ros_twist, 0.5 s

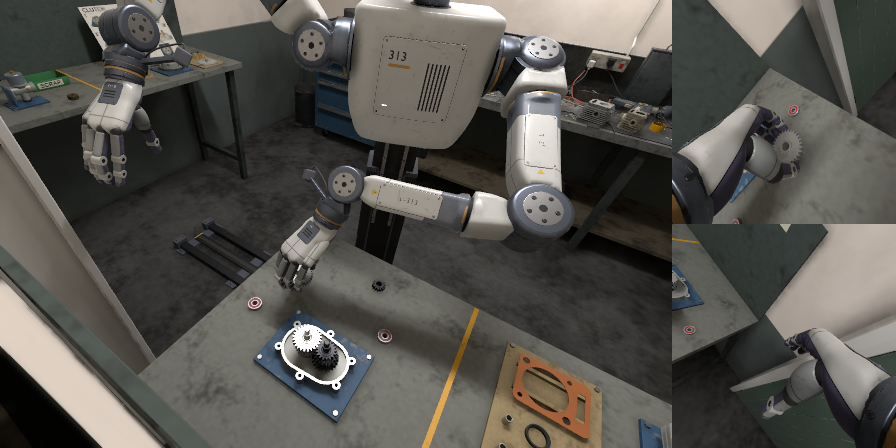R 389 -489 271, 0 0 -100, 100 0 0, 96, tips 15 -12 123, 21 106 124, 4 106 125, -13 107 122, -28 104 102. L 406 -177 64, 0 0 -100, -77 64 0, 52, tips 15 -14 125, 21 -82 126, 4 -82 125, -12 -75 122, -28 -78 109. Base. Camera 843 -54 607, -74 -9 -66, -18 98 7

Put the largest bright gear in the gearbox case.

right_twist: {linear: {x: 0.000, y: 0.000, z: 0.000}, angular: {x: 0.00, y: 0.00, z: 0.00}}
right_gripper: {position: 0.096}
right_thumb: {thumb_x: 0.000, thumb_y: 0.000, thumb_z: 0.000}
right_index: {index_x: 0.000, index_y: 0.000, index_z: 0.000}
right_middle: {middle_x: 0.000, middle_y: 0.000, middle_z: 0.000}
right_ring: {ring_x: 0.000, ring_y: 0.000, ring_z: 0.000}
right_little: {little_x: 0.000, little_y: 0.000, little_z: 0.000}
left_twist: {linear: {x: 0.208, y: 0.079, z: 0.096}, angular: {x: 0.00, y: 0.00, z: 0.05}}
left_gripper: {position: 0.037}
left_thumb: {thumb_x: 0.000, thumb_y: -0.017, thumb_z: -0.006}
left_index: {index_x: -0.001, index_y: 0.008, index_z: -0.002}
left_middle: {middle_x: 0.000, middle_y: 0.002, middle_z: -0.001}
left_ring: {ring_x: 0.000, ring_y: 0.000, ring_z: 0.000}
left_little: {little_x: 0.000, little_y: 0.000, little_z: 0.000}
cmd_vel: {linear: {x: 0.000, y: 0.000}, angular: {z: 0.000}}
